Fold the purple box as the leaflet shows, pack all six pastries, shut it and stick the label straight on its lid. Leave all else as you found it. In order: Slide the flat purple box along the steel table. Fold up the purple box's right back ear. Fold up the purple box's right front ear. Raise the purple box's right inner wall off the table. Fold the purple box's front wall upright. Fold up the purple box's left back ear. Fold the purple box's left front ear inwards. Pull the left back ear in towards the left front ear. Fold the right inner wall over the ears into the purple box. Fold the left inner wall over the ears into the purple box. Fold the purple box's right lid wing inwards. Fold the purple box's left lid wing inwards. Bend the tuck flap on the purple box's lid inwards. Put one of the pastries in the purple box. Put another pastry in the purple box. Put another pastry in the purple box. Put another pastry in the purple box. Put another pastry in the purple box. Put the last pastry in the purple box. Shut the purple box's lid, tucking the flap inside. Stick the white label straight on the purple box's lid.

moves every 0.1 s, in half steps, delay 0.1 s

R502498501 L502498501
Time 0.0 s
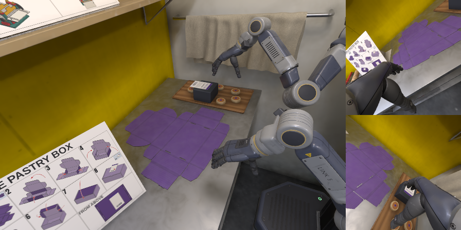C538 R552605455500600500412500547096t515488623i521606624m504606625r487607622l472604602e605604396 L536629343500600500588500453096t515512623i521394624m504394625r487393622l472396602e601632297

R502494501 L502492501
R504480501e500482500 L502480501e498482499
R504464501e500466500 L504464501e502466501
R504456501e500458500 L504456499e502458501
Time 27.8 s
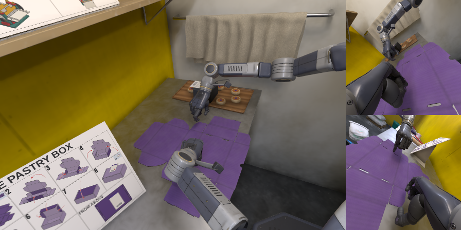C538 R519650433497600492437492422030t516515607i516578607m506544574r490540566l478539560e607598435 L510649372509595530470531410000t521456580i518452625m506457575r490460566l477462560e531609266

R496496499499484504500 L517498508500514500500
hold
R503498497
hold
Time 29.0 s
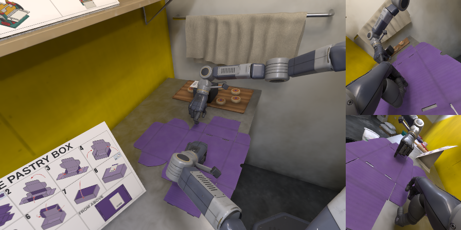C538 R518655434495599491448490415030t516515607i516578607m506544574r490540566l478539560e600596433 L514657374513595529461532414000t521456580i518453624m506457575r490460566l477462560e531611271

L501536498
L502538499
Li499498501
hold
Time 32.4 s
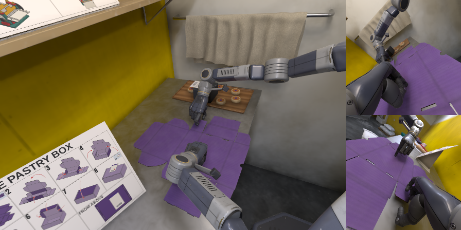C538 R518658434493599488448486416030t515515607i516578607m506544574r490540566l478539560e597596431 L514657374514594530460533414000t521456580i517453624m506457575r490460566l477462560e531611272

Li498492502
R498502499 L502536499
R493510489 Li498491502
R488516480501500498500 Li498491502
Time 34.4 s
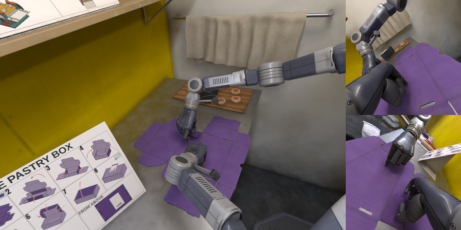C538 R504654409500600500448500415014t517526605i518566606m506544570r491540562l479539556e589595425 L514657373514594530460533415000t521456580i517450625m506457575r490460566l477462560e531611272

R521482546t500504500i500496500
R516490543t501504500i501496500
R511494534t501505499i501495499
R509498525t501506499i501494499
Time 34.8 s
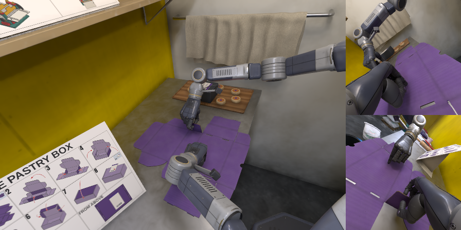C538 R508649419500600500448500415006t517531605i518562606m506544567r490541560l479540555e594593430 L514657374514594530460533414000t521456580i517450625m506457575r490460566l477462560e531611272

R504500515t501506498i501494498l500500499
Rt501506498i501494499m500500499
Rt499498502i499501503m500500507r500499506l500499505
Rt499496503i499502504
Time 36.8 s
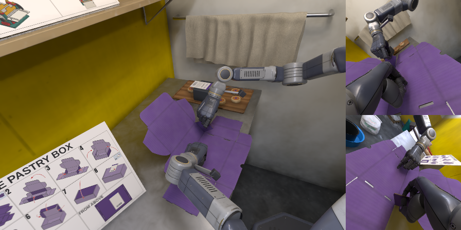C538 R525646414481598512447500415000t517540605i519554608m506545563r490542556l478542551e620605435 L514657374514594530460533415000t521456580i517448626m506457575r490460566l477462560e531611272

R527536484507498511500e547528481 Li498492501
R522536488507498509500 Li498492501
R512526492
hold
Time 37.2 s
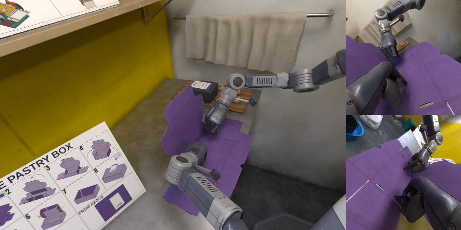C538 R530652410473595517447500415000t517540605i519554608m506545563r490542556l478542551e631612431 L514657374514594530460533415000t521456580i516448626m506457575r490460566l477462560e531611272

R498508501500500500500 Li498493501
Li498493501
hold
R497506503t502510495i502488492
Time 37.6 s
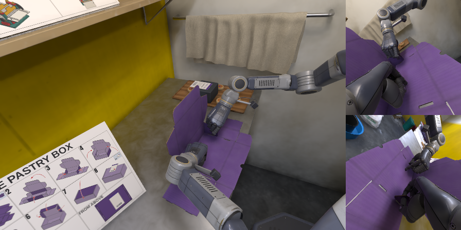C538 R531653410472594517447500415000t517540605i519554608m506545563r490542556l478542551e632613430 L514657374514594530460533415000t521456580i517448626m506457575r490460566l477462560e531611272

R489496507496500493500t501504498i501496497 Li498494501
R481486514495500489500t500499500i500501500
R477480515495500489500t499498500i499502500
R479474514493500491500t499496501i499504501
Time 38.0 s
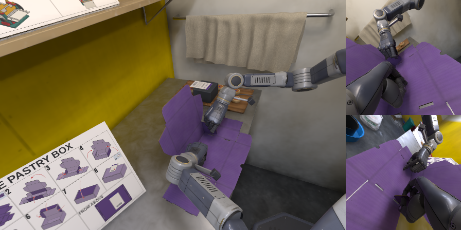C538 R529651411476596515447500415000t518539605i520554608m506545563r490542556l478542551e628610432 L514657374514594530460533415000t521456580i517448626m506457575r490460566l477462560e531611272

R489454513494504493500t500495501i499505500 Li498494501
R504434514496506495500t500488501i499513499m500499505r500500503l500499504
R525432510494506493500t499481501i498519499m500498507r500499504l500499503e509472525
R546446502491506490500t499484502i498518500m500498508r500498507l501498506
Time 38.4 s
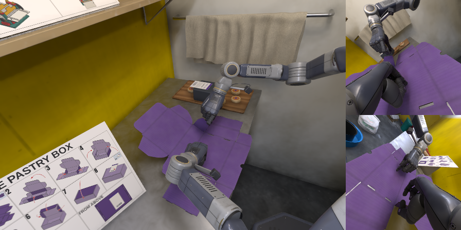C538 R528641413481597512445500416004t517533606i518560608m506545564r490542557l478541552e623605436 L514657374514594530460534415000t521456580i517449625m506457575r490460566l477462560e531611272

R568482492488500487500t499491501i498511500m500500506r500499504l500499503
R582516482486494485500t500495500m500500504r500500504l500500503
R589534478484494486500r500500502l500500502 Li498494501
R587542478484494488500m500500502r500500502e569532471
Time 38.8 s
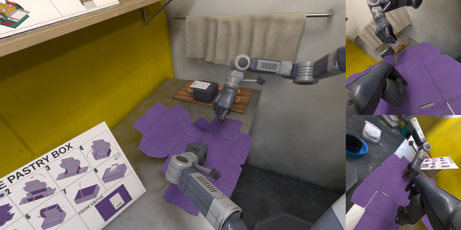C538 R545636410491600503445497416029t516517607i516578608m506544573r490541563l478540557e632605437 L514657374514594530460534415000t521456580i517449625m506457575r490460566l477462560e531611272

R579556485487494491500r500500502e569532463
R568568490489496497500r500500502l501500501e565538451 Li498495501
R552568492492498500500r500499501
R534558497494500502500r500499501
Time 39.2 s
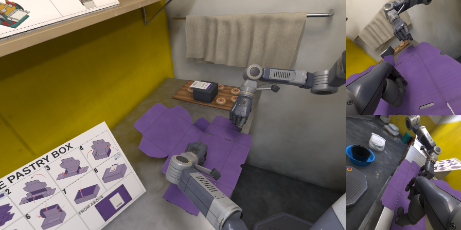C538 R562649406495600493448491415030t516516607i516578608m506544574r490541566l479539559e648613428 L514657374514594530460534415000t521456580i517449625m506457575r490460566l477462560e531611272

R517534502
hold
Li499495501
R496502501
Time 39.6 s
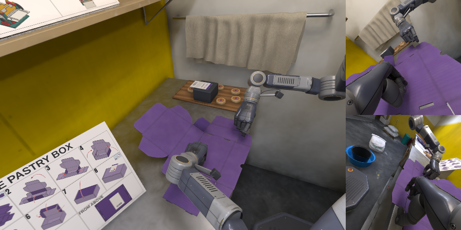C538 R566655406494599491448490415030t516516607i516578608m506544574r490540566l479540559e653617421 L514657374514594530460533415000t521456580i517449625m506457575r490460566l477462560e531611272

hold
hold
R499502502
hold
R497504503
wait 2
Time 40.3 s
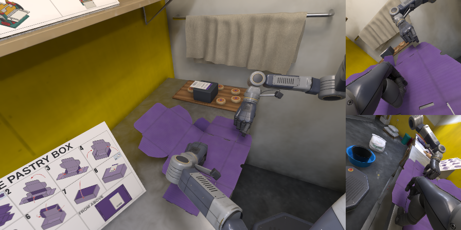C538 R566655406494599491448490415030t516516607i516578608m506544574r490540566l479540559e653617422 L514657374514594530460533415000t521456580i517449625m506457575r490460566l477462560e531611272

hold
R503516497499502498500
R509530493499506498500
R505530496
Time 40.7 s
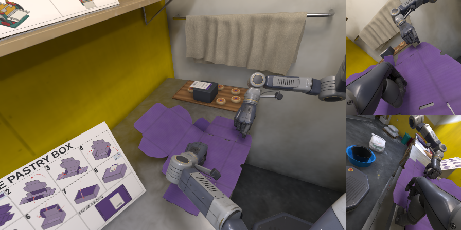C538 R566658405495599491447490416030t516516607i516578608m506544574r490540566l479540559e653618421 L514657374514594530460534415000t521456580i517449625m506457575r490460566l477462560e531611272

R499520498
R495510495500500500500
R491504490
R491502488
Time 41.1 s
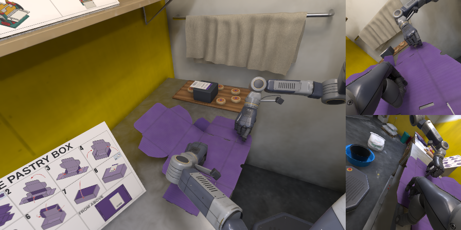C538 R567661404495599491445490417030t516516607i516578608m506544574r490540566l479540559e654619418 L514657374514594530460533415000t521456580i517449625m506457575r490460566l477462560e531611272

R491498488
R491486488502500499500
R491472490505500496500
R488466485512500491500
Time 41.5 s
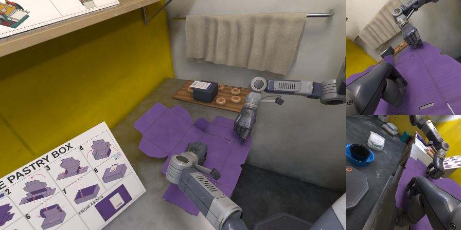C538 R565659402495600493445492417032t516514608i516578608m506544574r490540566l479540559e653620418 L514657374514594530460533415000t521456580i517450625m506457575r490460566l477462560e531611272

R484466480519500486500t499502499
R482468474521500486500t499503499e460476542
R483474476518500489500e460476536
R499484502503500497500t499504498
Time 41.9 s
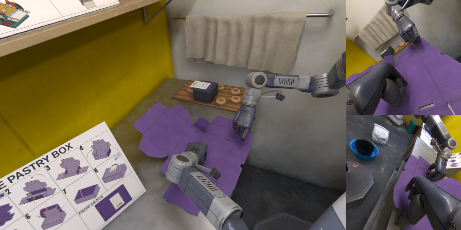C538 R563651399505600507445509417033t516513608i516578608m506544574r490540566l479540559e647616425 L514657374514594530460533414000t521456580i517450625m506457575r490460566l477462560e531611273

R517494531488500508500t499504498 Li498493501
R524512541480500512500t499501499
R521530538478500512500t500499500
R511542526479500514500
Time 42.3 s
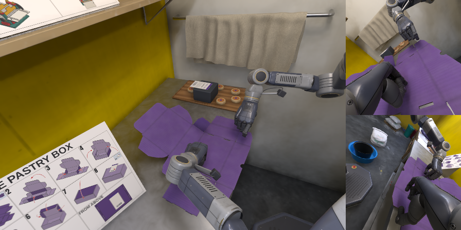C538 R567652404499600498445498417029t515517606i516578608m506544574r490540566l479540559e651615424 L514657374514594530460533415000t521456580i517449625m506457575r490460566l477462560e531611272

R504542515482500511500
R502526506491500505500
R499510502t500499500
Li499495501
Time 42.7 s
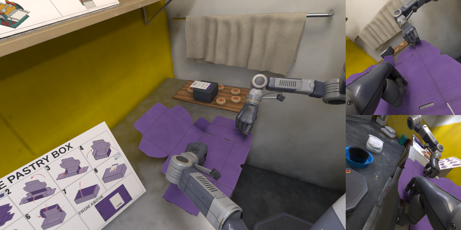C538 R568658406493599488445486418029t516516607i516578608m506544574r490540566l479540559e656619417 L514657374514594530460533415000t521456580i517449625m506457575r490460566l477462560e531611272

hold
R496502501
R491508490
R486514481502500499500
R483510476505498496500
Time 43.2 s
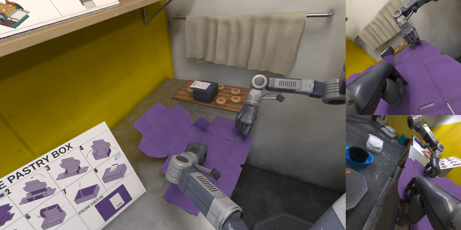C538 R567659406493599488445486418030t516516607i516578608m506544574r490540566l479540559e655619417 L514657374514594530460533415000t521456580i517449625m506457575r490460566l477462560e531611273

R482500474509498493500
R480482474512500492500
R479468470512502492500e473488530
R475464461509500493500
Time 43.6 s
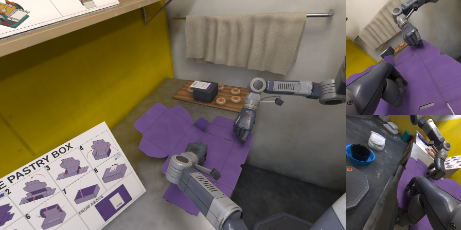C538 R564658400497600495445494416030t516516607i516578608m506544574r490540566l479540559e651619419 L514657374514594530460533415000t521456580i517449625m506457575r490460566l477462560e531611273

R469466457505500496500i500496500
R465478449i501488500
R467494447
R467512447500500500500t500502500i500500499
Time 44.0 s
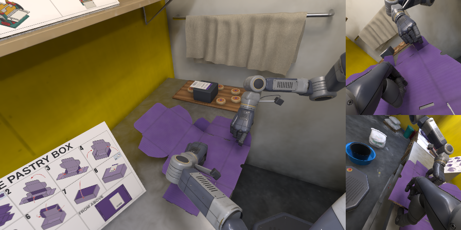C538 R558651390500600500445500417028t516515607i516574608m506544574r490540566l479540559e643618424 L514657374514594530460533415000t521456580i517449625m506457575r490460566l477462560e531611272

R468528453t501508499i500501498m500500498r500501498l500500499
R476536465t501513498i501496497m500500497r500500497l500500497
R486534481t501508498i501497498m500500497
R502504508500500500500t501505499i501496500m500500497r500500497
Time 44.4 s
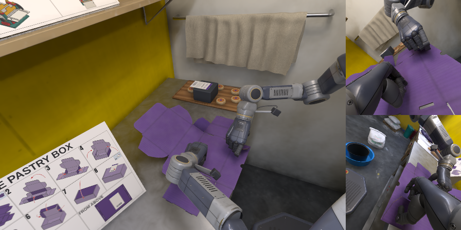C538 R552655380500600500445500416023t516519607i517571606m506544574r490540565l479540559e636620421 L514657374514594530460534415000t521456580i517449625m506457575r490460566l477462560e531611272

R517472533t501504499i500496500m500500497r500500497l500501498
R524464543t501504499m500500497l500501498
R526474543t500504500i500496500m500500497r500501498e527486515
R526484541t500504500i500497500
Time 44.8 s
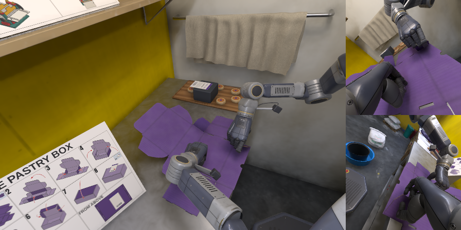C538 R555653384500600500445500417010t517529605i518564605m506544569r490540561l478540555e639619422 L514657374514594530460534415000t521456580i517449625m506457575r490460566l477462560e531611272

R525490537t500504500i500496500
R521494530t501505499i501495500
R515496525t501505498i501495499
R506498515t501506498i501494498
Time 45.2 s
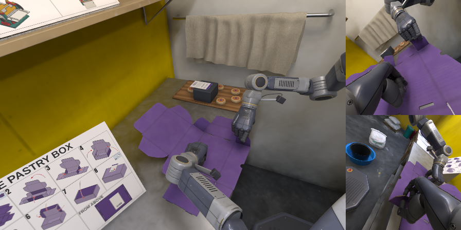C538 R560650391500600500445500417004t517533605i518560605m506544567r490541560l478541554e645617424 L514657374514594530460534415000t521456580i517449625m506457575r490460566l477462560e531611272

Rt501506498i501494498r499501499
R499502502t499499503i499501503m500500507r500499506l500498505
Rt499497503i499503503
Rt500503500i500497500m500500504r500499503l501499503
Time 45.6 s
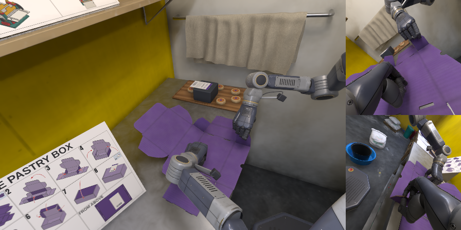C538 R561649393500600500445500416000t518538604i519555605m507544568r490541561l478540555e646617424 L514657374514594530460534415000t521456580i517449625m506457575r490460566l477462560e531611272

Rt501512494i502488494m500501498r500500497l501501498
Rt502515492i503486492m500500497r500500497l501501497
R498504501m500500497r500500497
Rt502513493i501487493m500500497r500500497l500500498
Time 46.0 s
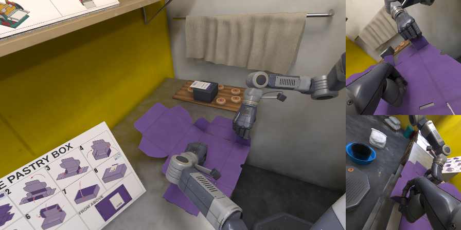C538 R561649394500600500445500417000t518539604i521554606m507544570r490540563l479539557e646617424 L514657374514594530460534415000t521456580i517449625m506457575r490460566l477462560e531611272

Ri502487492m500500497l500500498
R491500507m500500497r500500497l500500498 Li499496500
R486496510t503513492m500500497r500501497l500501498
R476492517502500501500
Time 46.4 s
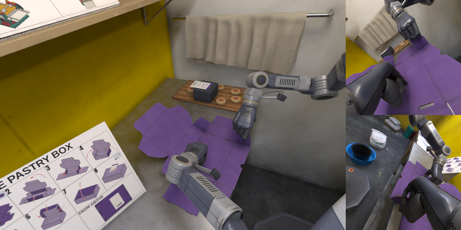C538 R561648393500600500445500416000t517540605i519554607m507544566r491540560l479540554e645617424 L514657374514594530460534415000t521456580i517449625m506457575r490460566l477462560e531611272

R465490524503500503500
R460492528504502505500m500501498r499501498l500501498 L500536500494500502500
R460496528 Li499497500
R458500528503500503500 L506534498
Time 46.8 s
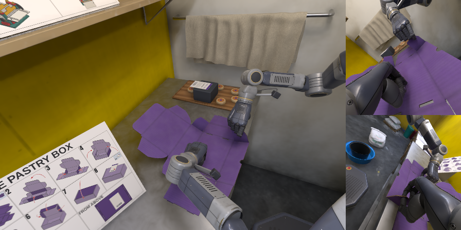C538 R556646396499600501446500416000t518539605i519554607m507544564r491541558l479541553e640615427 L514658374514594531461534414000t521456580i516447626m506457575r490460566l477462560e531611273

R458508528504500505500r500502499 Li500500499
R460518528504502505500
R462526527503502503500e481492507 Li500501499
R467530524503500503500
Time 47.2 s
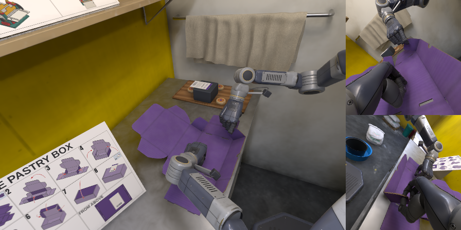C538 R548646401496600503445500416000t518539605i519554606m507545562r490543556l478541551e635613430 L513658374514594531461534414000t521456580i516446626m506457575r490460566l477462560e531611273

R472534520503500503500 Li500502499
R476536517 Li500502499
R480536512502500501500 Li500503499
R489526507
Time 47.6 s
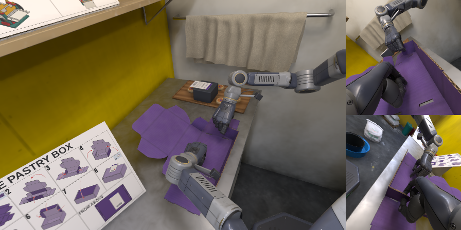C538 R541651406493600504445500416000t518539604i519554606m507545562r490543556l478541551e631612431 L513658375514594531461534414000t521456580i516447626m506457575r490460566l477462560e531611273

Li500503498
R502510499
Li500504498
hold
Li501504498
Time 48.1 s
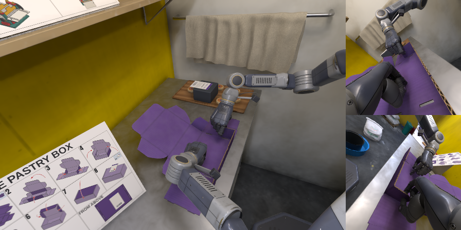C538 R539653407492600505445500417000t518539605i519554606m507545562r490543556l478541551e630612430 L513658375514594531461534414000t521456580i516448626m506457575r490460566l477462560e531611273

hold
R503508497t502510495i502491495 Li501505498
R511498493t500503499i500497499
R520488488499500498500t500499500i500501500
R523484485497500497500t500497500i500502500
R519478486t501496501i500504499 Li501505498
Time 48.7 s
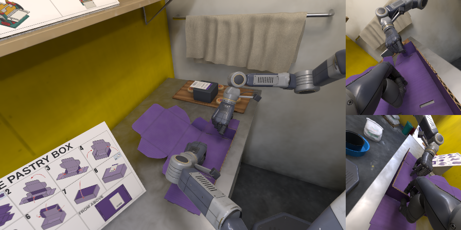C538 R541651406493600505445500417000t517539605i519554607m507545561r490543556l478541551e631612430 L514657375514594531461534414000t521456580i517449625m506457575r490460566l477462560e531611273

R515458494499504496500t501495501i500506500
R512438507499508496500t499486501i498514501m500500504r500499502l501498503e504478522
R512426522496512499500t497480502i497520501m500500507r500498506l501498505e509474525
R511430539494518500500t498485501i497517501m500501507r500498504l500499504 Li501505498
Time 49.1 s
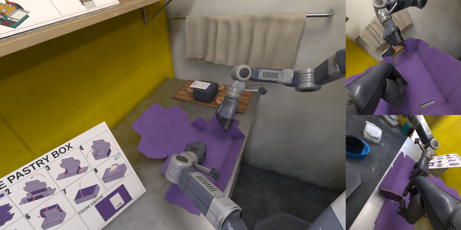C538 R545644405495600504443500418003t518534606i519559606m507545562r490543556l478541551e633610432 L514657375514594531461534414000t521456580i517449625m506457575r490460566l477462560e531611273

R504468567490522503500t498491500m500500506r500498506l500499502 Li501505498
R496506590488526503500t500497500m500499505r500499505l500500502 Li501505498
R492522600487526506500
R495528595489520505500m499499503 Li501506498
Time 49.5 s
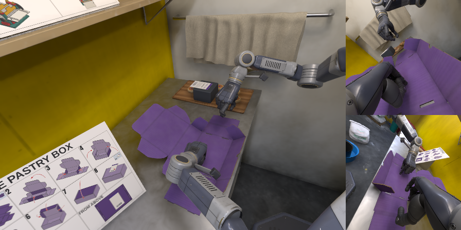C538 R546634419493600498430494429030t515516607i516578608m507545571r490540563l478539556e637608434 L514657375514594531461534414000t521456580i517449625m506457575r490460566l477462560e531611273

R504544574492502502500r500500502l500500502e501496504
R508558552496484501500m500500501r500500501
R512560530500472500500
R514554513501466498500l501500501
